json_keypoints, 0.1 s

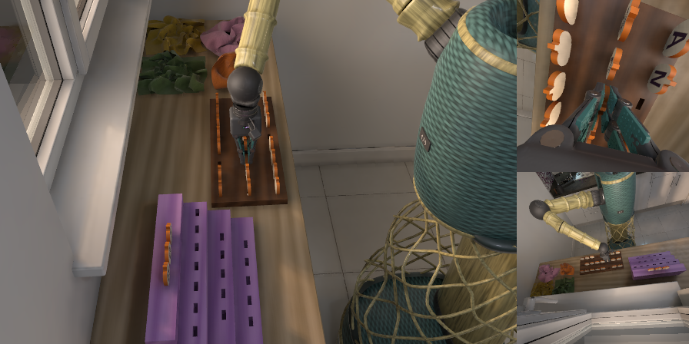R 594 -211 55, 0 0 -100, 100 -2 0, 7. Camera 669 877 1026, -7 -72 -69, -100 9 1
{"arm": {"points": [593.9, -210.8, 174.6, 579.9, -211.0, 54.6, 607.2, -211.5, 54.5]}}

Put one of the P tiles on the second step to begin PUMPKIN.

{"arm": {"points": [594.3, -208.2, 203.4, 583.7, -208.5, 83.4, 604.1, -208.9, 83.4]}}
